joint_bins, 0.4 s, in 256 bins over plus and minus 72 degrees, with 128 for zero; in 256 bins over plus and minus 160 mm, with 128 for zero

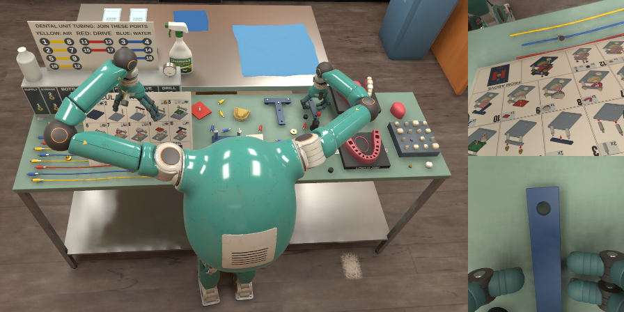R joints 67 80 -61 82 -89 80 -70, 497 -458 7, -1 0 -100, -4 -100 0, 31, tips 0 -25 129, 12 23 131, -12 23 130. L joints 118 105 -66 125 -53 108 122, 291 328 306, -1 0 -100, 35 94 0, 126, tips 0 75 145, 12 -74 147, -12 -74 147. Torso joints 461. Base. Camera -715 210 1387, 57 -15 -81, -17 -98 6

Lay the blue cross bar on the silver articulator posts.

127 127 128 127 127 126 128 62 128 128 128 128 128 128 128 128 128 128 128 128 128 128 128 128 255 128 128 128 128 128 128 128 128 128 128 128 128 128
